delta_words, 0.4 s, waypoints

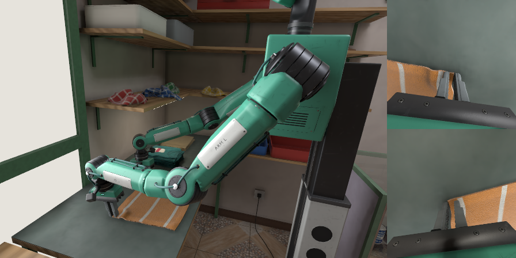R -220 572 963, 12 98 -14, 95 -15 -26, 12. L -287 572 720, 18 98 5, -95 16 28, 11. Base. Camera 1387, 1 28 96, 100 -5 0

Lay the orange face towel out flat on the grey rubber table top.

R right 7 down 3 near 3 tipnear 1 tipright 4 close 5 L right 8 down 4 near 3 tipnear 1 tipright 4 close 7 B500500500
